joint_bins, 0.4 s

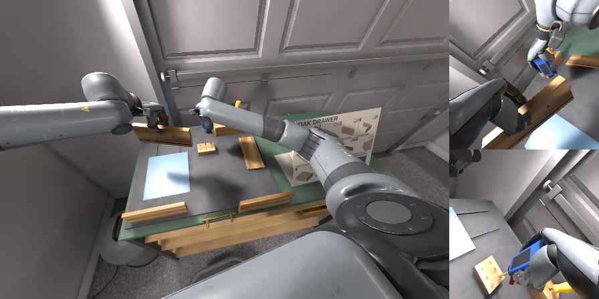R joints 51 45 -47 100 39 -75 43, 667 -126 201, 2 -8 -100, 98 20 0, 37, tips 17 21 123, 26 72 125, 6 76 125, -14 68 121. L joints 101 65 -99 115 73 -43 52, 601 56 268, 1 0 -100, -86 51 0, 11, tips 17 -34 123, 25 -62 124, 6 -62 125, -14 -61 121. Torso joints 723. Base. Camera 125 -26 635, 62 -22 -75, -33 -94 0

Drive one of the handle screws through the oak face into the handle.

137 132 131 132 138 120 128 58 128 128 128 128 128 128 128 128 128 128 128 128 128 128 128 128 128 128 128 0 128 128 128 128 128 128 128 128 128 128 128 128 128 128 128 128
